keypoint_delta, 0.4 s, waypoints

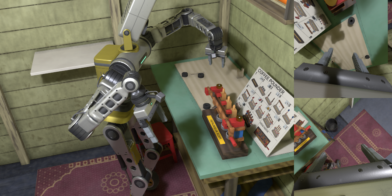R -9 740 879, 40 91 -14, -32 0 -95, 110. L 332 872 1570, 13 97 23, -86 -1 51, 62. Base. Camera 1162, -4 57 82, 100 7 0

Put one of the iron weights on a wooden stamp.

R500500500500500500500500500 L509518649443499448464512512 B500500500
